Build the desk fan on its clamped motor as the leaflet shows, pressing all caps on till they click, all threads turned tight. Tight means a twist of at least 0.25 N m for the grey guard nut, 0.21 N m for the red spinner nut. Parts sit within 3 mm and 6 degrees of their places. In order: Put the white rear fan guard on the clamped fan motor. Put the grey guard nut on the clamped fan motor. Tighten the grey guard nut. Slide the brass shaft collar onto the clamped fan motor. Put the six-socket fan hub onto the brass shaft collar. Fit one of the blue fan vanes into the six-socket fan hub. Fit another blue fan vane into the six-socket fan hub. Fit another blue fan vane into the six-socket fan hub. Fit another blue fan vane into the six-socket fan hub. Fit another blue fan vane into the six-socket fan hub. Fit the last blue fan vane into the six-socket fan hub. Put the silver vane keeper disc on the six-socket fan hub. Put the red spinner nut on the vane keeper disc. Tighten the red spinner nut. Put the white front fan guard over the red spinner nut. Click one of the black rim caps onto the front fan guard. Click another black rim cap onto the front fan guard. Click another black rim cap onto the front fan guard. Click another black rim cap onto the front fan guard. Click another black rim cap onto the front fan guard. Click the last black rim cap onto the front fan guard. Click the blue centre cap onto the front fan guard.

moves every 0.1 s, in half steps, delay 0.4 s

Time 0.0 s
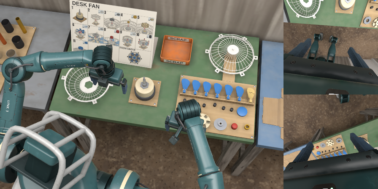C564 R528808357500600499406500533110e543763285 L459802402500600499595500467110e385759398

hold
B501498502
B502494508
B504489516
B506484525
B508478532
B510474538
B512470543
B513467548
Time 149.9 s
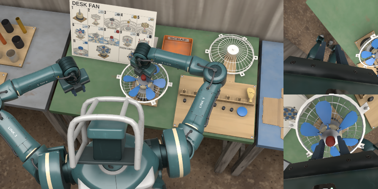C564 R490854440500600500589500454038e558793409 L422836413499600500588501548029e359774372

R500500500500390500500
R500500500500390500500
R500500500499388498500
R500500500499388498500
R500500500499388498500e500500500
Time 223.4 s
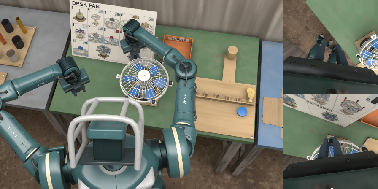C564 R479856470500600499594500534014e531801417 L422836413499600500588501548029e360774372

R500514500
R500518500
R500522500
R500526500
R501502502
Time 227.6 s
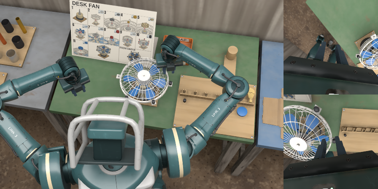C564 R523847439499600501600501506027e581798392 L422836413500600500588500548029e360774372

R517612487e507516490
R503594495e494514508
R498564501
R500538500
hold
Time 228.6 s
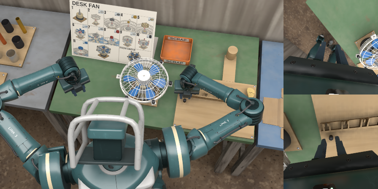C564 R538880428500600500600500493027e591807379 L422836413499600500588501548029e360774372

R501524502
R500526500498502501500
R500524500
R500520500
R500514500
hold
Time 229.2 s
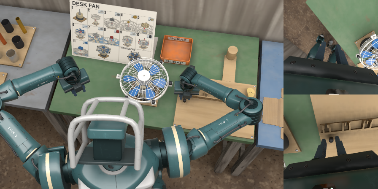C564 R538885428500600500600500493027e590808380 L422836413499600500588501548029e360774372

hold
R500500500500500500473
hold
hold
hold
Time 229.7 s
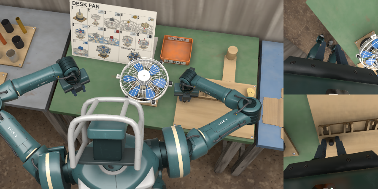C564 R538888428500600499600500493027e590809380 L422836413499600500588501548029e360774372

hold
R500486500
R500464500
R496438501500492500500
R492418502500478500500
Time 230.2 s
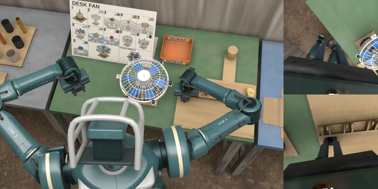C564 R538888428500600499600500493014e590809380 L422836413499600500588501548029e360774372

R481402506499466498500
R465394508499456498500
R444398514500452500500e474468541 Le500500500
R426410518500450500500
R412426520498448499500
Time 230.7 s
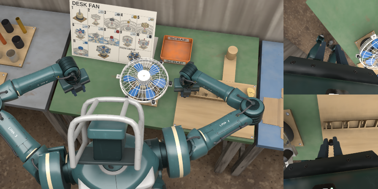C564 R536870429500600500600500507014e591805379 L422836413499600500588501548029e360774372

R400440523498450501500
R391454526500450500500
R386466525500450500500
R385480525500450500500e405482565
R383490528501450502500e402484556
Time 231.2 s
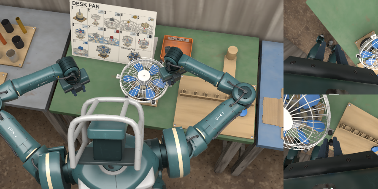C564 R515847433500600499586500552014e579798395 L422836413499600500588501548029e360774372

R383498528502450501500
R383506526502450501500
R386516525501450502500
R395524525500452500500
R418530520502464499500
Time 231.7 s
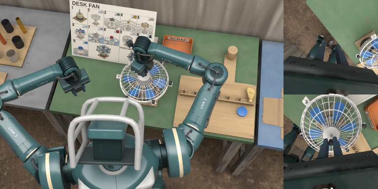C564 R484842440501600499552500585014e552793411 L422836413499600500588501548029e360774372

R448532513502480501500
R475528507501492502500
R493518504
R499508502
hold
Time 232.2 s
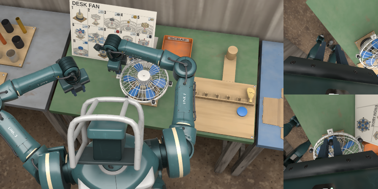C564 R460848446501600500519500598014e528796417 L422836413499600500588501548029e360774372

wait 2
R502502499
R503506497
R503510497
R501512498
R500510500
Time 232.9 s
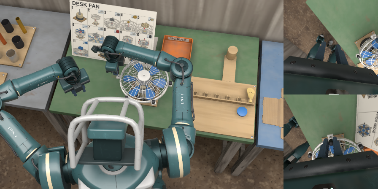C564 R459850446501600500518500598014e527798417 L422836413499600500588501548029e360774372

R498510501
R498510501
R500510500
R502510499
R502510499
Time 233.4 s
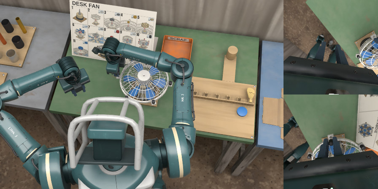C564 R459853446501600499518500598014e528799417 L422836413499600500588501548029e360774372

R500510500
R500512500
R500512500
R500512500
R500510500
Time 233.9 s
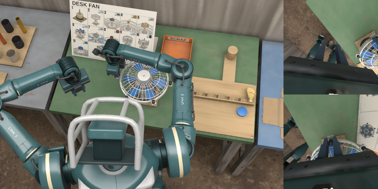C564 R459856446501600499518500598014e528800417 L422836413499600500588501548029e360774372

R500510500
R500514500
R500518500
R502522499
R502524499
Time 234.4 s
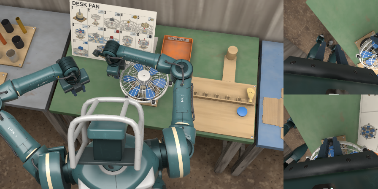C564 R459858446501600500518500598014e528801417 L422836413499600500588501548029e360774372

R502526499
R501502502500500500500
hold
R500502500
hold
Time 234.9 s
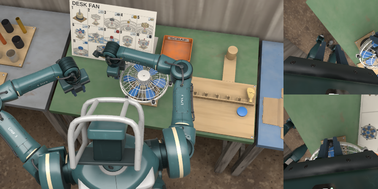C564 R459859446501600500518500598014e528802417 L422836413499600500588501548029e360774372

hold
hold
R502498499
R502494499
hold
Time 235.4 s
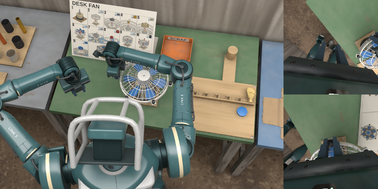C564 R459859446500600500518500598014e528802417 L422836413499600500588501548029e360774372

hold
R500500500500500500500
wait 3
R502500499500500500540
R502498499500500500540
R500494500499500498540
R500494500
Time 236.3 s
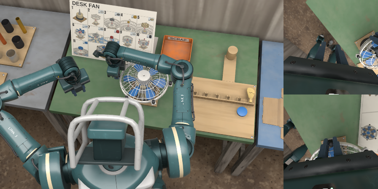C564 R459859446500600500518500598014e528802417 L422836413499600500588501548029e360774372

hold
hold
hold
hold
hold
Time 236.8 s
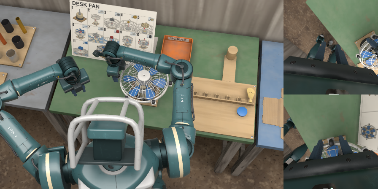C564 R459858446501600500518500598056e528802417 L422836413499600500588501548029e360774372

hold
R500498500
R500480500
R500456500
R516432497500498500500
R538418493500494500500
R570436484500486500500
R603470476500478500500
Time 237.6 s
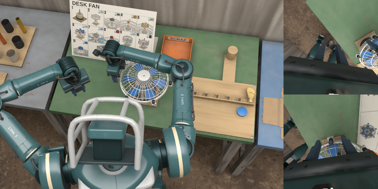C564 R459854446501600500518500598060e528800417 L422836413499600500588501548029e360774372

R621496473498474501500
R627506471498472499500
R626512469499472498500
R625516470499472498500
R625520472498472499500
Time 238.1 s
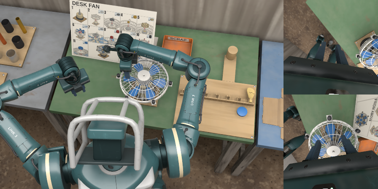C564 R480841441500600500503500600060e549795413 L422836413500600500588500548029e360774372

R625522472498472499500
R625524472500472500500
R623524472500472500500
R623526472499474498500
R623526470499474498500
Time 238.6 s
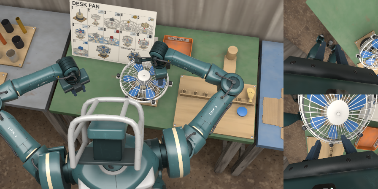C564 R514845433501600500477500597060e577799396 L422836413500600500588500548029e360774372

R621528471499472498500
R621530473499472498500
R621534473498472499500
R621536473499472498500
R619538471499472498500
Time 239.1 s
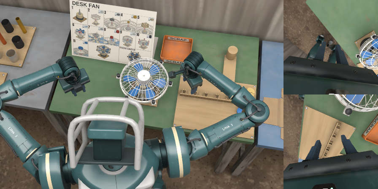C564 R546852426500600501453499588060e596803369 L422836413500600500588500548029e360774372

R619542471499472498500e509504433 Le500500500
R617546474499472498500
R612552476500472500500
R601560475499472498500
R587564479499474498500
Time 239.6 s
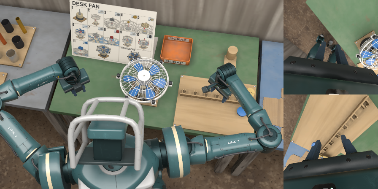C564 R579862418501600500432500574060e601803347 L422836413500600500588500548029e360774372

R556558486500482500500
R526548495
R506528500
R500510500
hold
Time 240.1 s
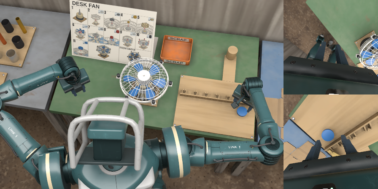C564 R603878413500600500418500557060e601803340 L422836413499600500588501548029e360774372

R500500500
hold
R498512501
R498526499500498500500
R498530499
R499528498
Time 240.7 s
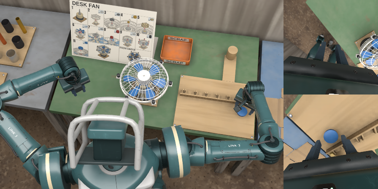C564 R604882413500600500417500556060e601803341 L422836413499600500588501548029e360774372

R499518498
R500506500
hold
R500500500
R500500500500500500460
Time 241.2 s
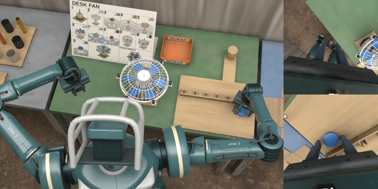C564 R604888412500600500417500556060e601803344 L422836413499600500588501548029e360774372

R500500500500500500460
R500500500500500500460
R500500500500500500460
R500498500500500500490
R496482501500500500490
R490458503500500500490
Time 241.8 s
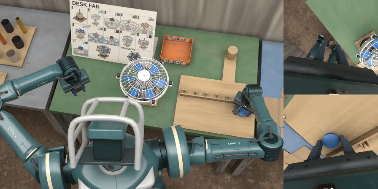C564 R603888412500600500417500556047e601803344 L422836413499600500588501548029e360774372

R465436510e502502487
R434424517e500506500
R411426522e500506513
R399434525
R393442527
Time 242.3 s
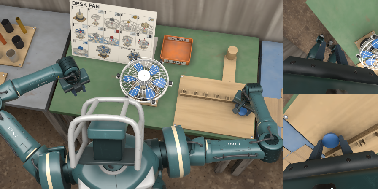C564 R602882413500600500417500556047e601803342 L422836413499600500588501548029e360774372

R389450528
R388454529
R385458527
R385460527
R384462530e471492592
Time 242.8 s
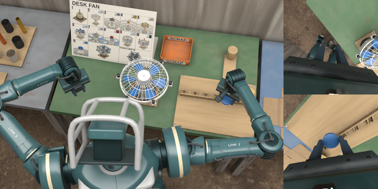C564 R577864419501600500417501555047e601804350 L422836413499600500588501548029e360774372

R384466530e462484597 Le500498500
R381468529
R383470528
R383472528
R381474529
